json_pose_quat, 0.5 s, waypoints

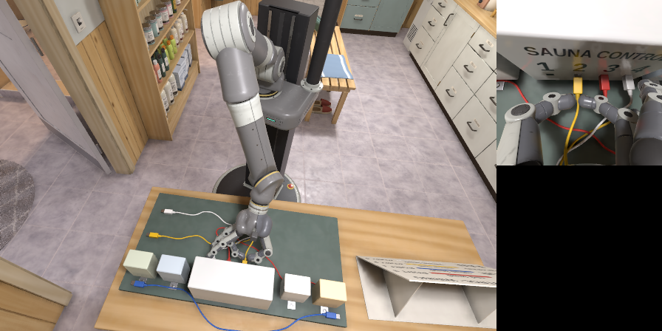R 589 230 55, 59 10 -80, 30 -95 10, 4, tips 0 -19 159, 30 109 169, 0 9 161, -30 109 169. Base. Camera 850 355 886, -56 -28 -78, -49 87 4
{"arm": {"position": [0.589, 0.230, 0.055], "rotation": [0.000, -0.936, -0.157, -0.314], "gripper": 0.004, "thumb": [0.000, -0.019, 0.159], "index": [0.030, 0.109, 0.169], "middle": [0.000, 0.009, 0.161], "ring": [-0.030, 0.109, 0.169]}, "base": [0.000, 0.000, 0.000]}

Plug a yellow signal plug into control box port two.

{"arm": {"position": [0.603, 0.235, 0.056], "rotation": [0.000, -0.936, -0.156, -0.315], "gripper": 0.000, "thumb": [0.000, -0.011, 0.155], "index": [0.030, 0.097, 0.175], "middle": [0.000, -0.001, 0.155], "ring": [-0.030, 0.095, 0.176]}, "base": [0.000, 0.000, -0.001]}
